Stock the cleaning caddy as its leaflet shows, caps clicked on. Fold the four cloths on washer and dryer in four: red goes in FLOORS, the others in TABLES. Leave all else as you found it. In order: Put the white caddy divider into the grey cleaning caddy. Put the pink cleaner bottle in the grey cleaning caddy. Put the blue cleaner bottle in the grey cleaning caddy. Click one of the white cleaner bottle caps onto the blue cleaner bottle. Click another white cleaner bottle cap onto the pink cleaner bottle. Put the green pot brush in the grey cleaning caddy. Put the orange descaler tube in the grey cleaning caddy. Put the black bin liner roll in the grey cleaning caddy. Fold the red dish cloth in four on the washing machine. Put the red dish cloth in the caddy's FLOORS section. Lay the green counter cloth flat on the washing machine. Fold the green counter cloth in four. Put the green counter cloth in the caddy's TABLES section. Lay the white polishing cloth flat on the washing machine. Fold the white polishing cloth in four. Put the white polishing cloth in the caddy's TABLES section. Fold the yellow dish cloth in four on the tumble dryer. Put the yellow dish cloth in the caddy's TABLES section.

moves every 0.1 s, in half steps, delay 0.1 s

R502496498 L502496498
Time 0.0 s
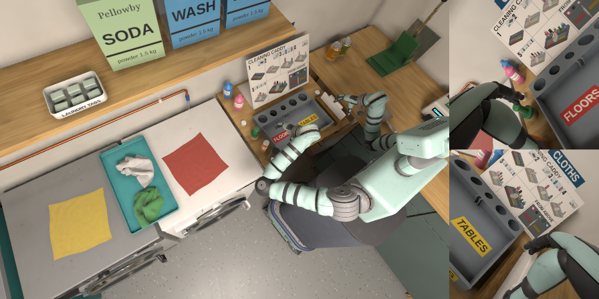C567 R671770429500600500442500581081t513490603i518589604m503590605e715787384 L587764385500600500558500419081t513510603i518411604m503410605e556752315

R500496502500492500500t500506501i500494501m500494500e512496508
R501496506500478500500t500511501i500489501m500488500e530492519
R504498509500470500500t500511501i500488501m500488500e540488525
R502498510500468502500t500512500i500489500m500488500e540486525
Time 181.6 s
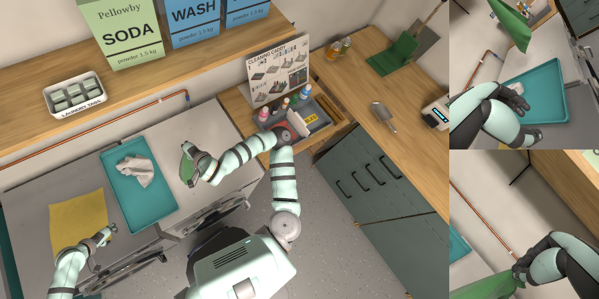C567 R474714339478593530446463575000t512533605i518538604m503541606e559696346 L397765266500600500459500409032t513483605i518438605m503438605e396704176

hold
hold
hold
hold
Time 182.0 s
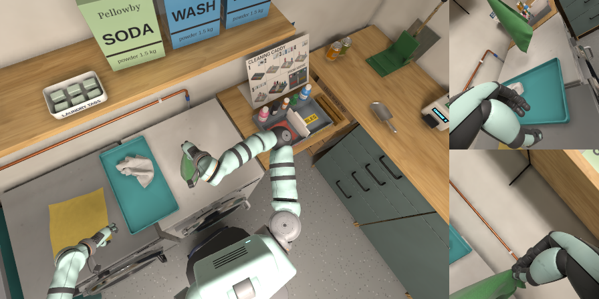C567 R474714339478593530446463575000t512533605i518538604m503541606e559696346 L397765266500600500459500409032t513483605i518438605m503438605e396704176

hold
hold
hold
hold
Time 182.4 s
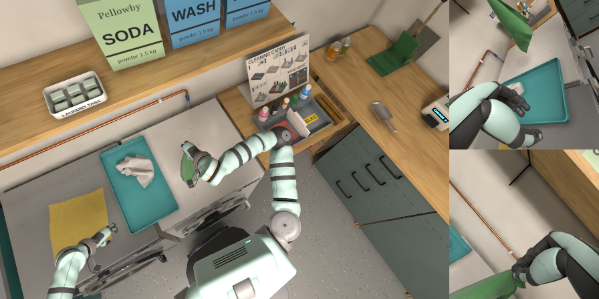C567 R474714339478593530446463575000t512533605i518538604m503541606e559696346 L397765266500600500459500409032t513483605i518438605m503438605e396704176

hold
hold
hold
hold
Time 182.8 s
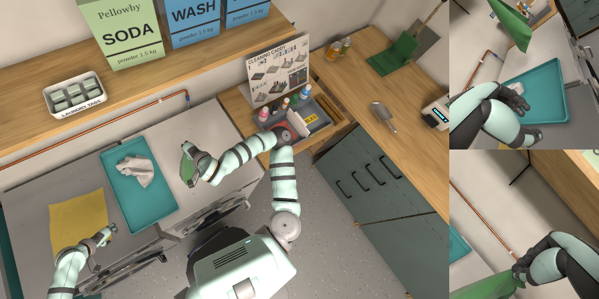C567 R474714339478593530446463575000t512533605i518538604m503541606e559696346 L397765266500600500459500409032t513483605i518438605m503438605e396704176

hold
hold
hold
hold
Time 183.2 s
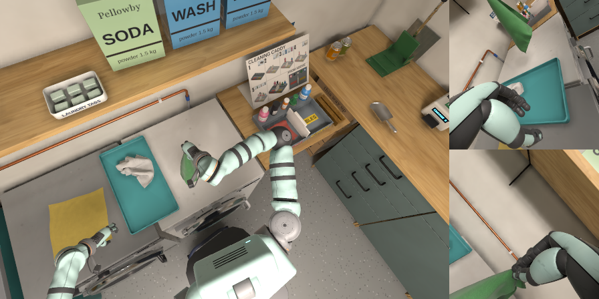C567 R474714339478593530446463575000t512533605i518538604m503541606e559696346 L397765266500600500459500409032t513483605i518438605m503438605e396704176

hold
hold
hold
hold
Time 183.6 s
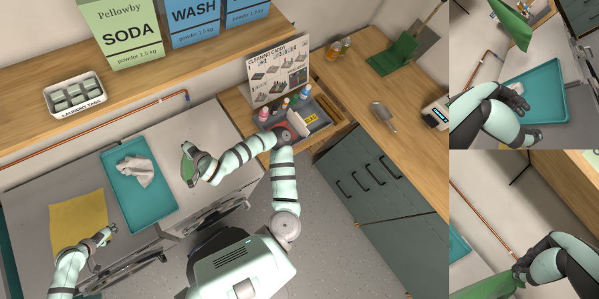C567 R474714339478593530446463575000t512533605i518538604m503541606e559696346 L397765266500600500459500409032t513483605i518438605m503438605e396704176

hold
hold
hold
L506496501500502502500t500499500i500501500m500501500
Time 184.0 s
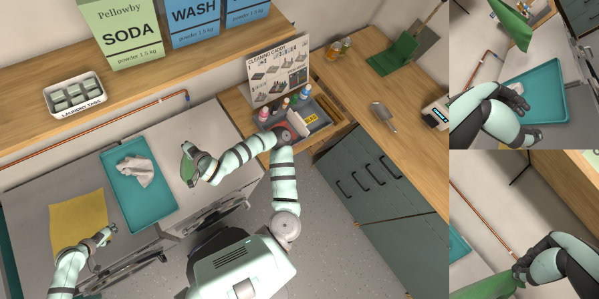C567 R474714339478593530446463575000t512533605i518538604m503541606e559696346 L397765266500600500459500409032t513483605i518438605m503438605e396704176

R500498508 L529494515508508509500t500498500i500503500m500503500
R495498517 L552492528516512517500t500495499m500502499
R494498522 L564490534517514523500t500498500m500502500
R492498522 L564490536517516523500t500498500m500501500
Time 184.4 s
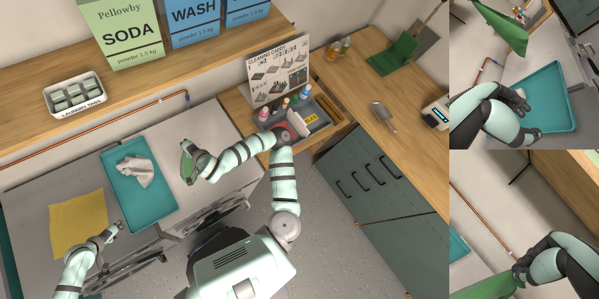C567 R472714341479593530446463575000t512533605i518538604m503541606e559697346 L404765270491599508453503412027t513480604i518441605m503441605e395705176

R492498522 L564490536519516523500t500495499i500503499m500502500
R492498522 L564492534519516523500t500501500i500501500m500501500
R494498520 L564490534518518521500t500497499i500503499m500502499
R494498520 L564490534518518521500t500501500i500500501m500501500
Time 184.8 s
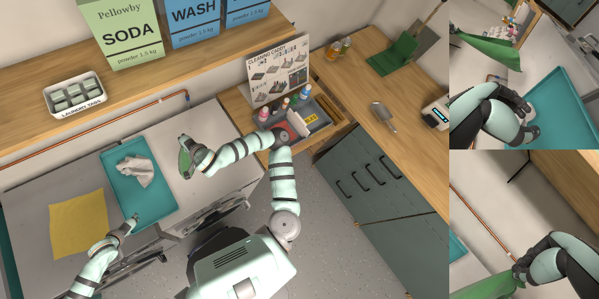C567 R470714347479593530446463575000t512533605i518538604m503541606e559700346 L417763279476594523442505419023t513478604i518443605m503442605e393708181

R492498520 L564492534519516523500t500498500i500501500
R492498520 L562492535519516523500t500495500i500502500m500502500
R492498520 L562492535520516520500t500500501i500501500m500501500
R492498520 L562492535520516520500
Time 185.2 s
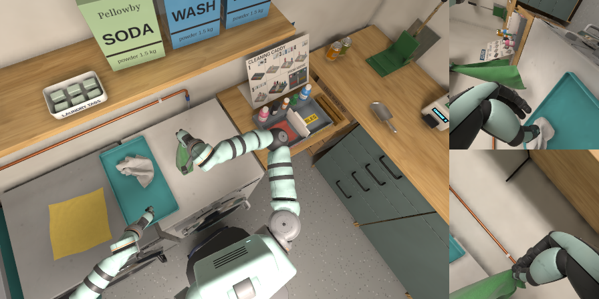C567 R468714351479593530446463575000t512533605i518538604m503541606e558702347 L430761287465585539431505428019t513475604i517444605m503444605e391716191

R494498520 L561492533519516523500i500499500
R494496520 L561492533519516523500t500502500
R492498520500500502500 L564492534519516523500
R493498518 L562494535518516521500
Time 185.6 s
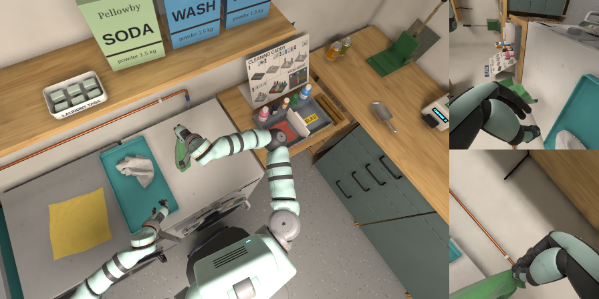C567 R466715356478593530446463575000t512533605i518538604m503541606e557703347 L443760296457572555422502437021t513478605i518444605m503444605e391727205

R496498511 L558496538518514517500
L555500542519510513500e526544562
Re498506500 L555502542520508510500
L555502542518510511500
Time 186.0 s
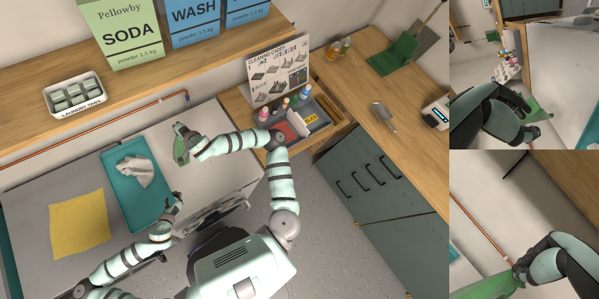C567 R464715359478593530446463575000t512533605i518538604m503541606e556704347 L456759306455557568417501445022t513478604i518444605m503444605e396738220

L555502542518510511500
L555502542518510511500
L553502543518510511500
L553502543520508510500
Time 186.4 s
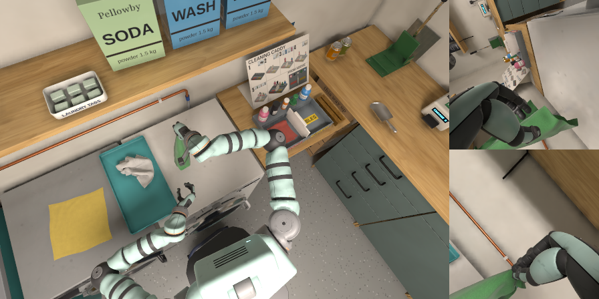C567 R465715359478593530446463575000t512533605i518538604m503541606e556705347 L468760316456544579413501451022t513478604i518444605m503444605e404747231

L553502543520508510500
L553502543518510511500
L553500543518510509500e536508540
L548502539518510509500
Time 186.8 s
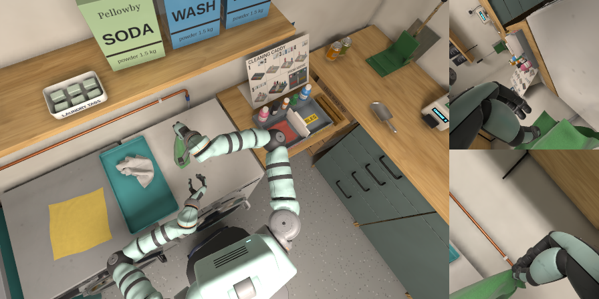C567 R465715359478593530446463575000t512533605i518538604m503541606e556705347 L480760327459528587410500457022t513478604i518444605m503444605e414753240

L529500523
L509498504502502502500
hold
hold
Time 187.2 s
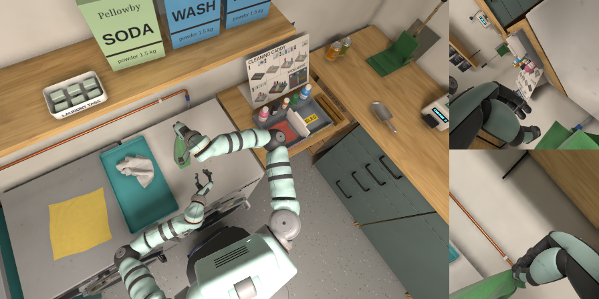C567 R465715359478593530446463575000t512533605i518538604m503541606e556705347 L485761331461521589408500460022t513478604i518444605m503444605e419754245

hold
hold
R499496494 L497498496
hold
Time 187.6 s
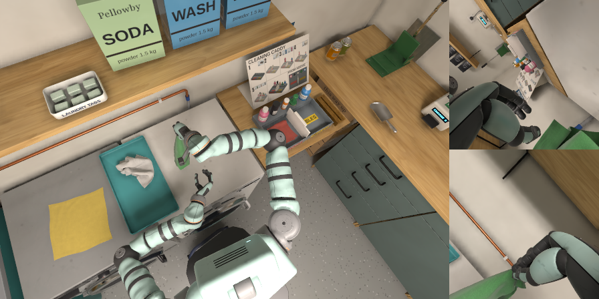C567 R465715359478593530446463575000t512533605i518538604m503541606e556705347 L485761331461521589408500460022t513478604i518444605m503444605e419754245

hold
L500496498
hold
hold
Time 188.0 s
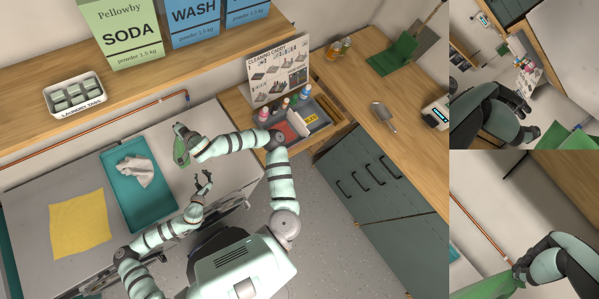C567 R464715358478593530446463575000t512533605i518538604m503541606e556704347 L485761331461521589408500460022t513478604i518444605m503444605e418754245

hold
hold
hold
hold
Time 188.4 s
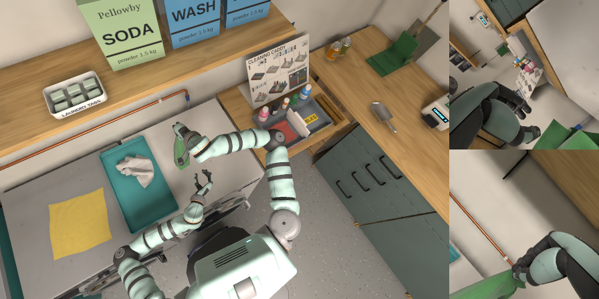C567 R464715358478593530446463575000t512533605i518538604m503541606e556704347 L485761331461521589408500460022t513478604i518444605m503444605e418754245

hold
hold
hold
hold
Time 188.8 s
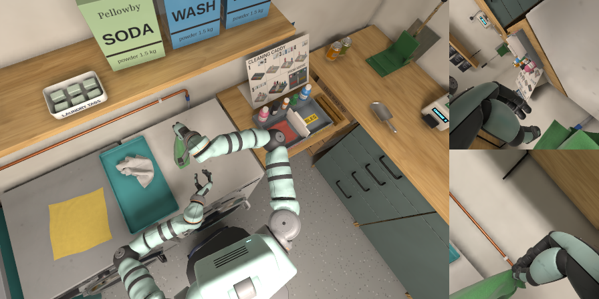C567 R464715358478593530446463575000t512533605i518538604m503541606e556704347 L485761331461521589408500460022t513478604i518444605m503444605e418754245

hold
hold
hold
hold
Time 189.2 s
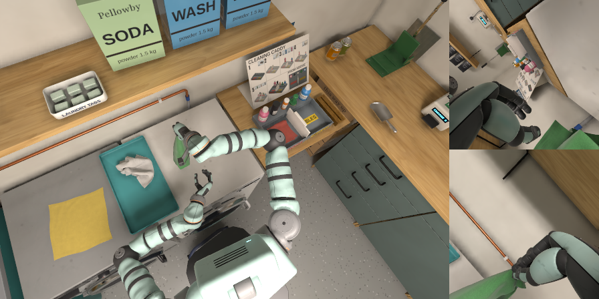C567 R464715358478593530446463575000t512533605i518538604m503541606e556704347 L485761331461521589408500460022t513478604i518444605m503444605e418754245

hold
hold
hold
hold
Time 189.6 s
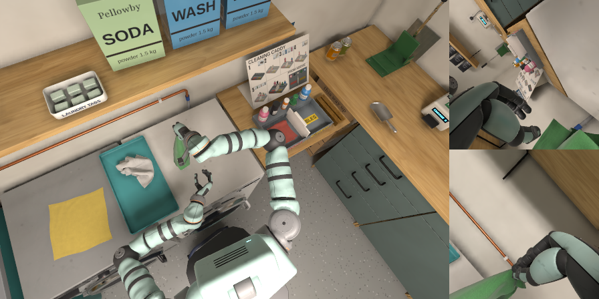C567 R464715358478593530446463575000t512533605i518538604m503541606e556704347 L485761331461521589408500460022t513478604i518444605m503444605e418754245

hold
hold
hold
hold
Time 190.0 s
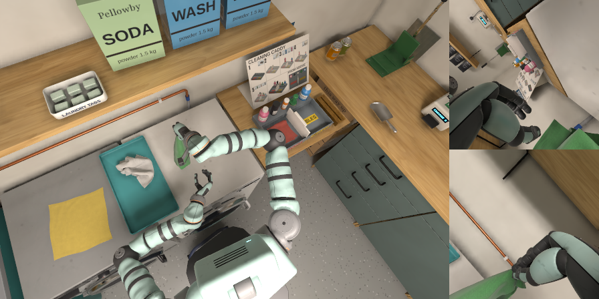C567 R464715358478593530446463575000t512533605i518538604m503541606e556704347 L485761331461521589408500460022t513478604i518444605m503444605e418754245

hold
hold
hold
hold
